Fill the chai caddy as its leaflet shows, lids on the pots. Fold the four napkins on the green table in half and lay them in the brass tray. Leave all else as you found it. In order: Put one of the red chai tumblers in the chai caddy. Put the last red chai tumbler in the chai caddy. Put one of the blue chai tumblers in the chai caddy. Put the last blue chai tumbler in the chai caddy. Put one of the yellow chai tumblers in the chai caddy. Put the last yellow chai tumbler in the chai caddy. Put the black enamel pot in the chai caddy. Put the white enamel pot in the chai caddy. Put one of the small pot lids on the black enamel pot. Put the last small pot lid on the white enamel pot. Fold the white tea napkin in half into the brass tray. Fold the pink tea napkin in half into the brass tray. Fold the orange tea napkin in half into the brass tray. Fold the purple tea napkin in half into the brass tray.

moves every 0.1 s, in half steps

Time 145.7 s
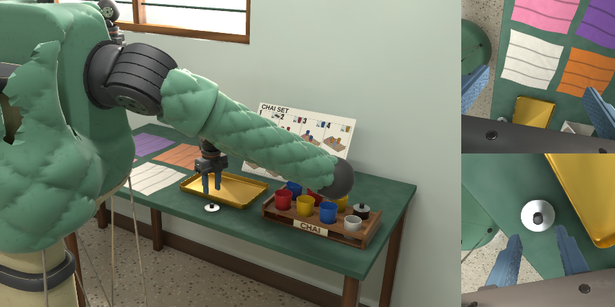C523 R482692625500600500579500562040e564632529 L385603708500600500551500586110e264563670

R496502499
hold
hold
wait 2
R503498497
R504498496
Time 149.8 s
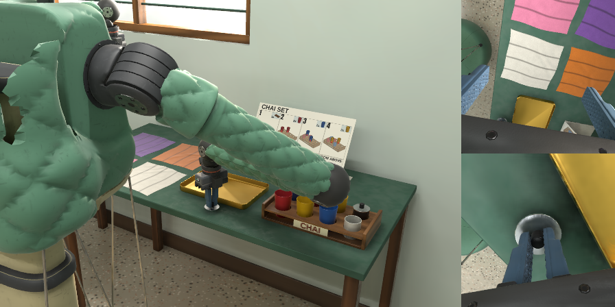C523 R482705625500600500579500562015e562637528 L385603708500600500551500586110e264563670

R501442499
R501426499
R500416497
R503410497
R507408495
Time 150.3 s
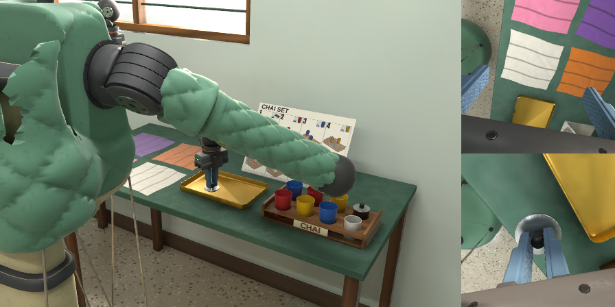C523 R483685625500600500578500562015e565631529 L385603708500600500551500586110e264563670

R515414492
R539438482e525460485
R563464474e531456458
R579482467
R582494464
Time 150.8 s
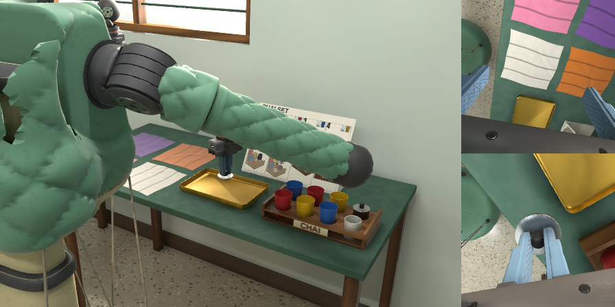C523 R497673619500600500579500562015e572620521 L385603708500600500551500586110e264563670

R586500463
R584498466
R584498466
R581498466
R582498464
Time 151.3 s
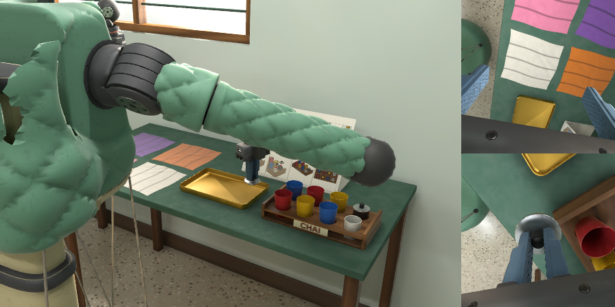C523 R519673611500600500578500562015e578609501 L385603708500600500551500586110e264563670

R584498466
R584498466
R581498466
R584498466
R584496466
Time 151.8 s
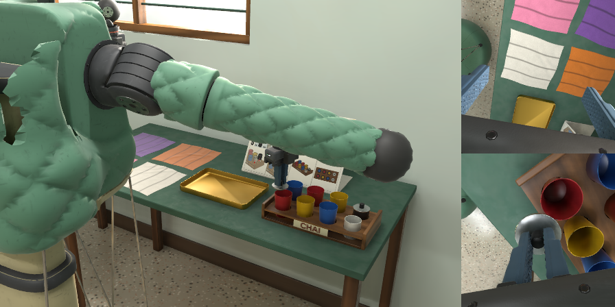C523 R542674602500600500578500562015e580598485 L385603708500600500551500586110e264563670

R581496466e504460463
R582498464e502464466
R581496466
R581498466
R579498467
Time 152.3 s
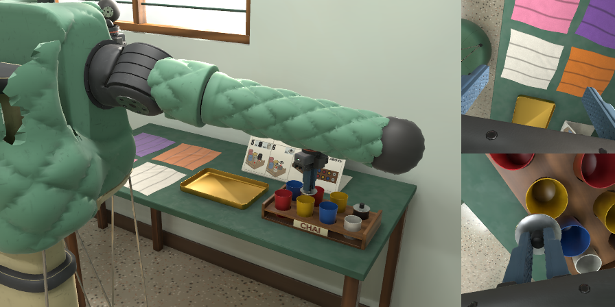C523 R565674593500600500578500562015e580587473 L385603708500600500551500586110e264563670

R582496464
R581496466
R582496464
R581498466
R579500467
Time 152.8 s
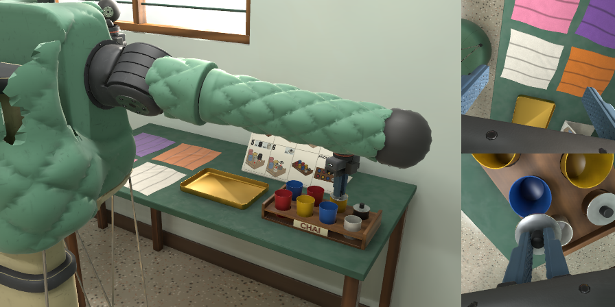C523 R587674584500600500578501562015e579580465 L385603708500600500551500586110e264563670

R570516472
R554530477
R531538485
R511532494
R500516500
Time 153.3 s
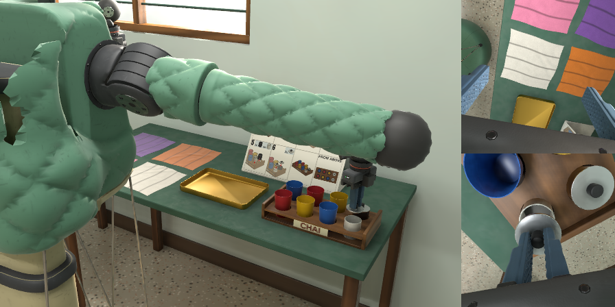C523 R597682581500600500578500562015e578581464 L385603708500600500551500586110e264563670

hold
hold
hold
hold
R496496499
hold
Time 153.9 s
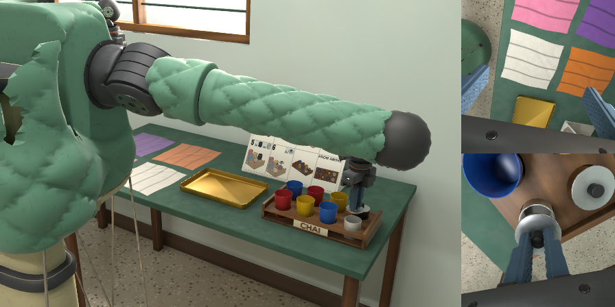C523 R597682581500600500579500562015e578581464 L385603708500600500551500586110e264563670

R496496499
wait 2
R496498499
R496502499
R497506500
R499510499
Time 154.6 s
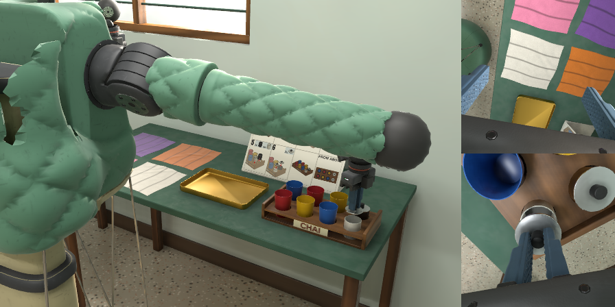C523 R597684581500600500579500562015e578581464 L385603708500600500551500586110e264563670

R496512499
R496512499503500500500
R497512500
R499514499
R497514500
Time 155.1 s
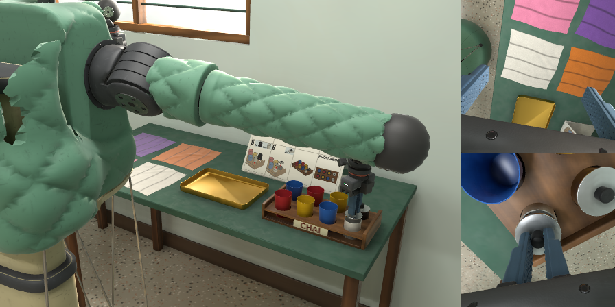C523 R597688581500600501579500562015e578583465 L385603708500600500551500586110e264563670

R497512500
R497512500
R499510499
R499508499
R497504497
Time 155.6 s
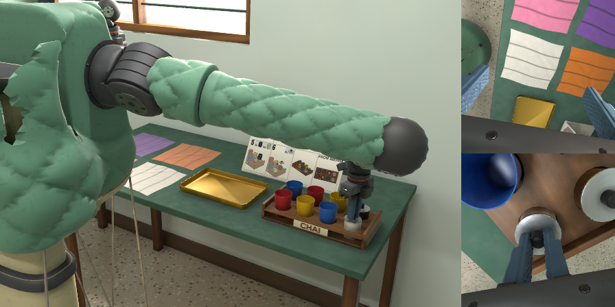C523 R597692581500600501579500562015e578585466 L385603708500600500551500586110e264563670

R497502497
hold
hold
R497502497499502499525
hold
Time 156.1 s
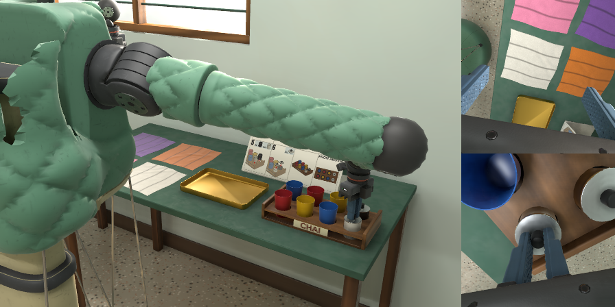C523 R597692581501600501579499561015e578585466 L385603708500600500551500586110e265563670

R497502497500500500500
hold
hold
hold
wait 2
R499480499
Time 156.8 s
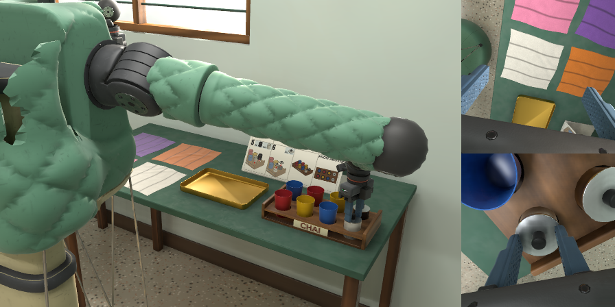C523 R596692581500600501579500562040e578585466 L385603708500600500551500586110e264563670

R499462499
R499440499500500500500
R494426500
R485414505
R472418512500500500515
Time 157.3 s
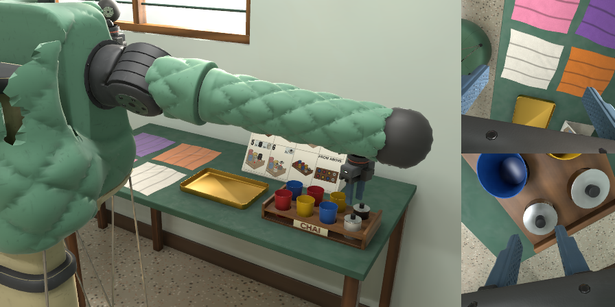C523 R595675581500600501579499561040e578579462 L385603708500600500551500586110e264563670

R450436522500496500500
R432458530500492500500e507512525
R421476533499492501500e508520532
R418486536499492501500e509528538
R416492534500492500500
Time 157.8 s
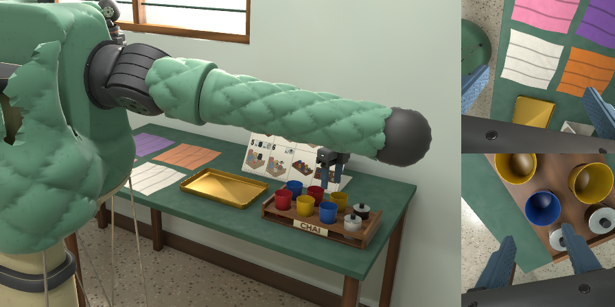C523 R576667590500600500575500566055e579580466 L385603708500600500551500586110e265563670

R416492534500492500500
R419492531500494500500
R426492530500494500500
R441494522
R457494517500496500500
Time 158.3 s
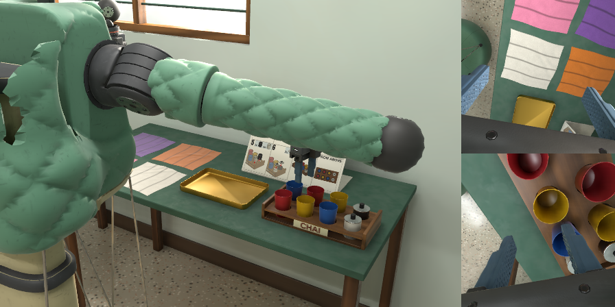C523 R558666597500600500571500570055e580587474 L385603708500600500551500586110e265563670

R479496508
hold
hold
hold
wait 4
R500498497
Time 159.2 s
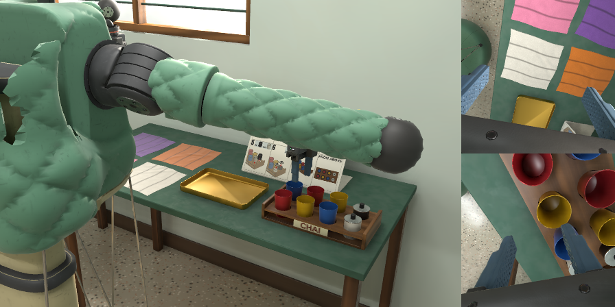C523 R556666598500600500570500571055e580588476 L385603708500600500551500586110e264563670

L498498496 B500501500
L500498494 B501502500
L501498493 B502503500
R497496500 L501498493 B502503500
L503498491 B502504500
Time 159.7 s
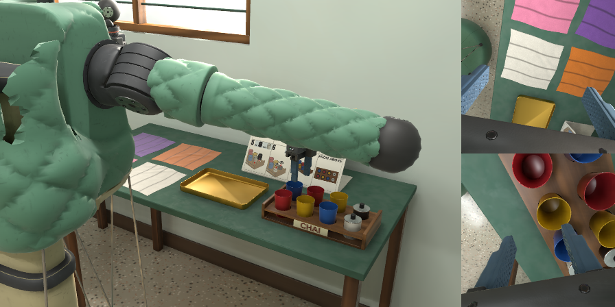C523 R555666599500600500570500571055e580588477 L385603708500600500551500586110e264563671

L504498487 B503506500
L505498486 B504507500
L506498484 B504507500
L508498483 B505507500
L509498481 B505509500
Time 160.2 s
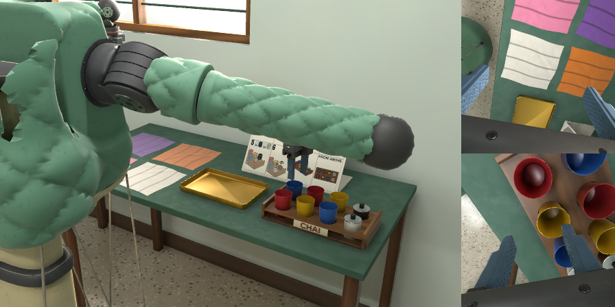C523 R553666603500600500570500571055e578588480 L385603708500600500551500586110e263563675

L509498481 B505510500
L508496480 B506510500
L509496478 B506511500
L513498477 B507512499
L513498474 B507512499
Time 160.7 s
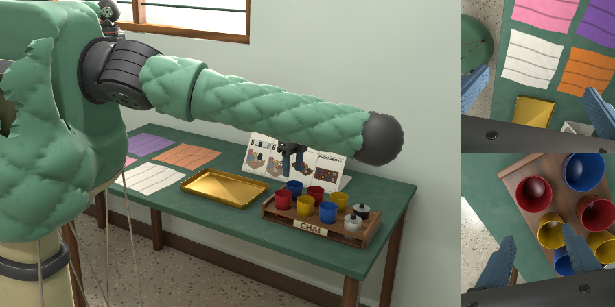C523 R549666608500600500571500571055e574588485 L385603708500600500551500586110e262563682

L512498475 B507512500
L513498474 B507513500
L514496473 B508514500
L514498473 B508514500
L514498473 B508514500
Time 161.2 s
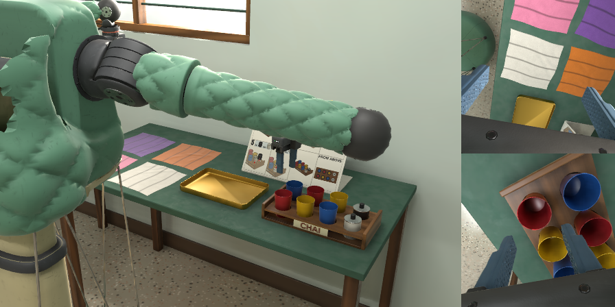C523 R545666615500600500571500571055e569588492 L385603708500600500551500586110e260563691

L514498470 B508515500
L514496470e523496513 B509515500
L516498471e525496515 B509514500
L517498470 B509515500
L516500468 B508515500
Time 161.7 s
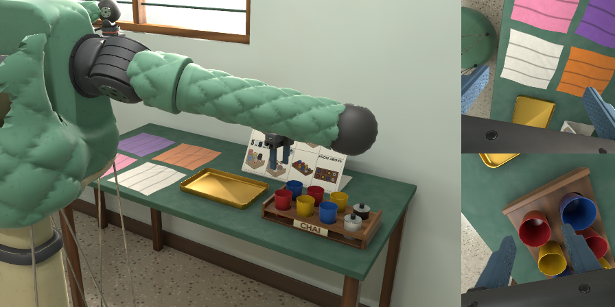C523 R540666623500600500571500571055e564588500 L385603708500600500551499586110e260563701

L514496470 B508516500
L514498470 B509515500
L514498470 B509515499
L516498471 B508515500
L516498471 B508515500
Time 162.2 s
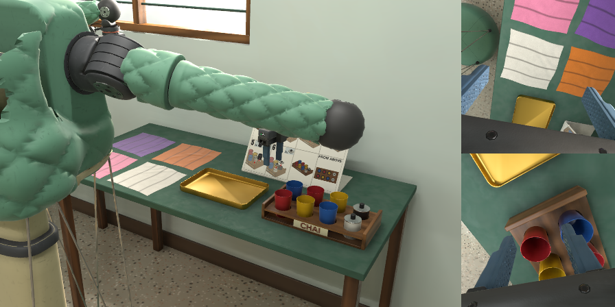C523 R535666631500600500571500571055e559588507 L385603708500600500551500586110e260563712

L514498470 B508514500
L516498471 B508514500
L514498473 B508514500
L512498475 B508513499
L512498475e525498512 B507513500
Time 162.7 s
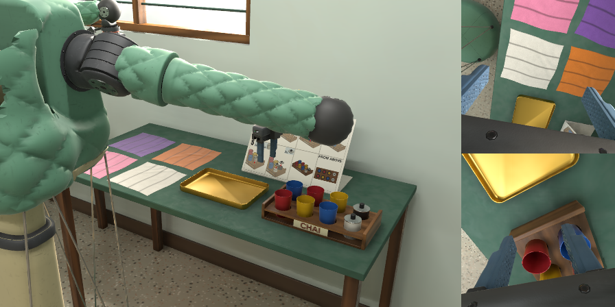C523 R530666637500600500571500571055e554588514 L386603708500600500551500586110e261563722

L512496475e526496510 B507513500
L509496476e526500510 B507511500
L510498477e526504510 B506511500
L510498480e524502509 B505510500
L508498480 B506510500
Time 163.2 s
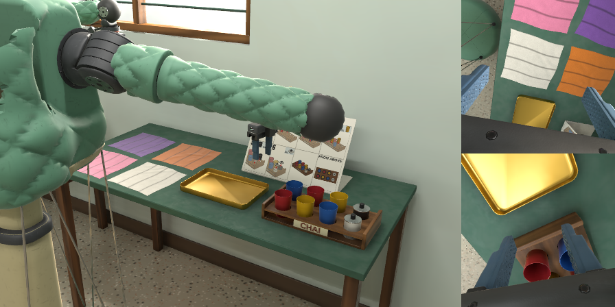C523 R527666643500600500571500571055e550588520 L385603708500600500551500586110e262562730

L506498484 B505509500
L508498486 B505508500
L506496484 B504507500
L505498486 B504506500
L504498487 B503506499
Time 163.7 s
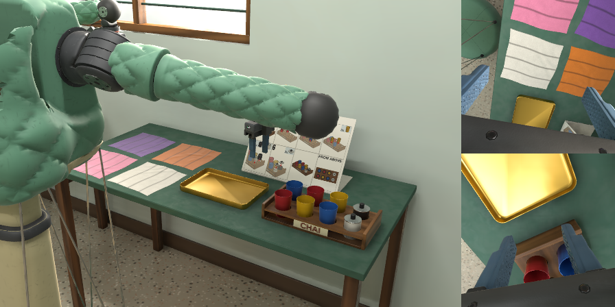C523 R524666647500600500571500571055e548588524 L385603708500600500552500586110e263562735

L501498490 B503505500
L500498492 B502504500
L500498494
L500498494 B501502500
hold
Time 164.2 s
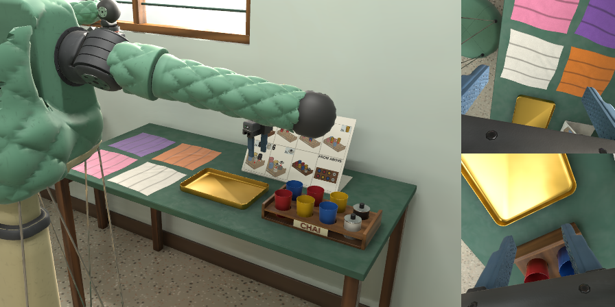C523 R523666648500600500571500571055e547588526 L385603708500600500551500586110e263562738

hold
hold
hold
E502501
E517504
E537509
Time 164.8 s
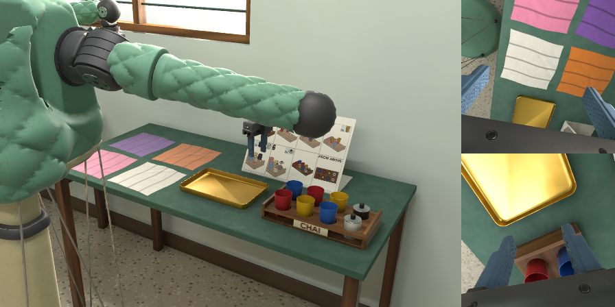C523 R523666648500600500571500571055e547588526 L385603708500600500552500586110e263562738

E549512
E541510
hold
hold
hold
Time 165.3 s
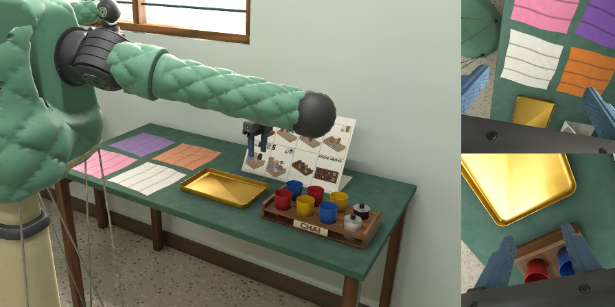C523 R523666648500600500571500571055e547588526 L385603708500600500551500586110e263562738

hold
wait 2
R482502503 L499514498500500500460
R465508510500498500500 L500532497500500500460
R443516517500496500500 L502554496500502500460
R428522523500496500500 L504572495500502500460
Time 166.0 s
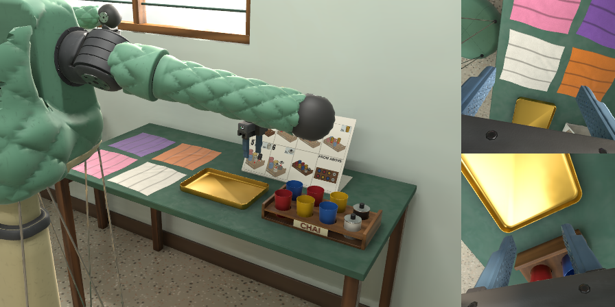C523 R517668650500600500570500572055e547591529 L386610708500600500552500585085e264566738

R414526528500496500500 L506586495500502500470
R411528527500496500500 L506590495e514544502
R408528527500494500500 L505590494
R410528526 L505586494502502499500
R410528526500496500500 L507588493
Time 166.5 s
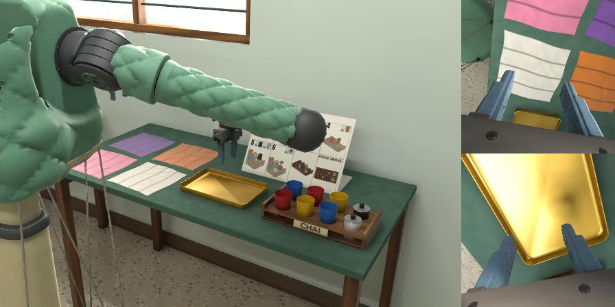C523 R494676658500600500567500574055e545605543 L388634707500600500553500585055e266578738

R408530527500494500500e484556573 L507590493499504498500
R410528529500494500500 L505592494
R412526529502496499500 L506588495e518542497
R410530526500496500500 L506590495502502499500
R410528526500494500500 L508588494
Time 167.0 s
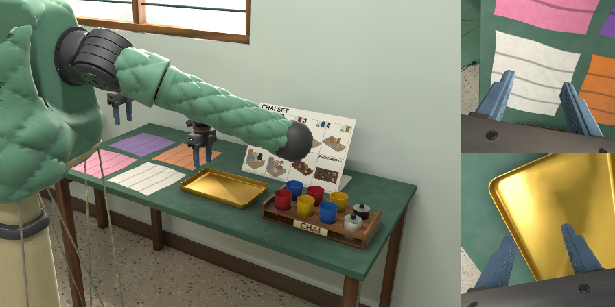C523 R470685665500600500563500577055e539620561 L391659706500600500555500583055e269590737

R411528527 L507588493500502500500
R410528529500496500500 L507590493500502500500
R410528529500494500500 L506590495
R411528527 L506588495502502499500e523542494
R414528525502496499500 L508584494e525538494
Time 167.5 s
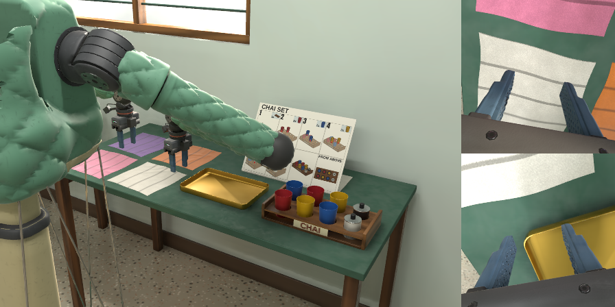C523 R447693673500600500560500580055e529635579 L393684705500600500557500582055e274602735

R422526522500496500500 L508578494500502500500
R440518516501496502500 L506558495
R459512512 L504540495
R478504504 L502520496
hold
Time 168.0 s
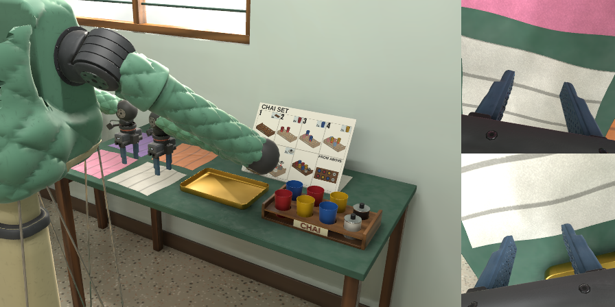C523 R432698677500600500558500581055e521642588 L395699704500600500557501582055e277610733

R499498498 L499496498
hold
hold
hold
R500502497 L500502500
R500508497500498500500 L502510499
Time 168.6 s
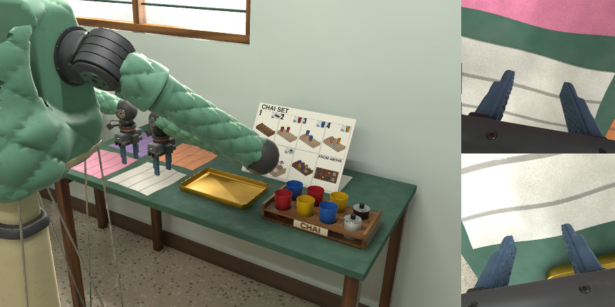C523 R432699677500600500558500582055e521642588 L395699704500600500557500582055e277610733

R502518499 L500518497502502499500
R503524500 L502522499
R502526499 L502526499
R502526499 L502528499
R502526499 L502526499
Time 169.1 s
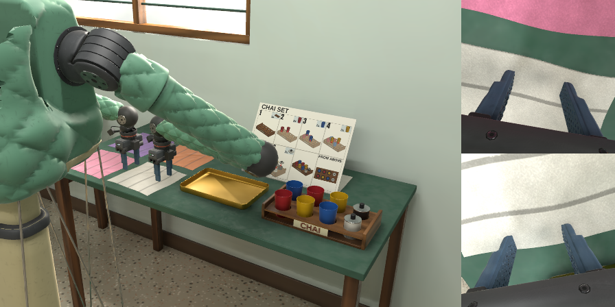C523 R433705678500600500557500582055e520644587 L395706704500600500558500581055e278613732

R500526497 L502524499
R500520497 L500518497
R499512498 L499512498
R499504498
Re500496510 L499500498
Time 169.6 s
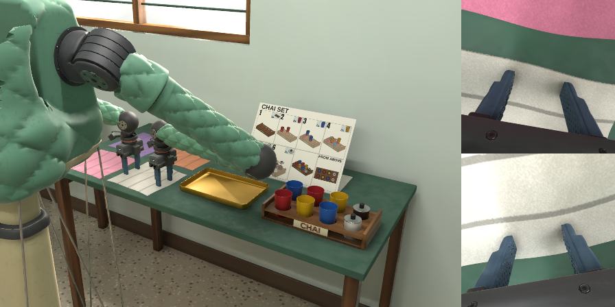C523 R433711678500600500557500582055e519646586 L395711704500600500558500581055e279615731

hold
hold
R499500498
L500500497
R500502497 L499502498
L499502498
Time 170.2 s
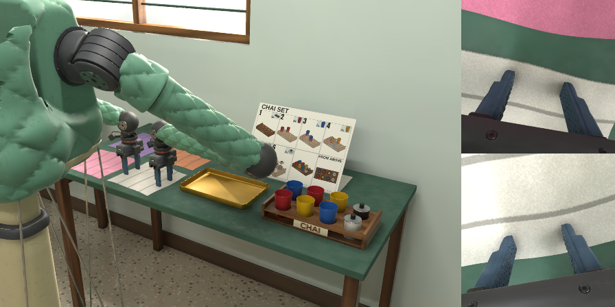C523 R433711678500600500557500582055e520645587 L395711704500600500558500581055e279616731

hold
R499502498499500498500
hold
hold
R500502497500500500494 L499502498500500500494
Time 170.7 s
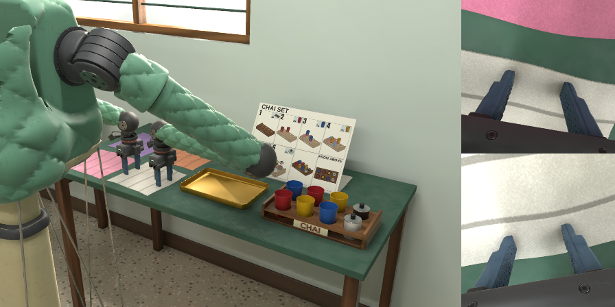C523 R433711678500600500557500582055e519645587 L395711704500600500558500581055e279616731

hold
hold
hold
R499502498500500500494 L499502498500500500494
hold
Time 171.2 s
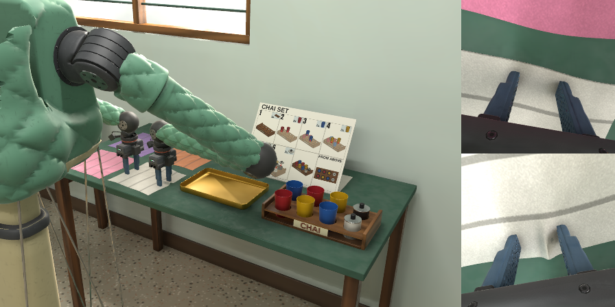C523 R433711678500600500557500582045e519645587 L395711704500600500558500581044e279616731

R499502498500500500495 L499502498500500500495
hold
R499502498500500500494 L499502498500500500493
hold
R500502497500500500494 L498502497500500500495
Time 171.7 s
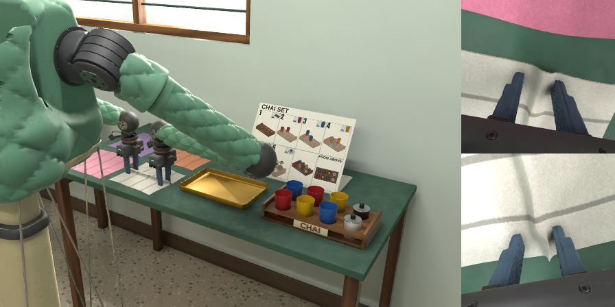C523 R433711678500600500557500582030e519645587 L395711704500600500558500581029e279616731

hold
R499502498500500500494 L499502498500500500494
hold
R500502497500500500495 L499502498500500500495
hold
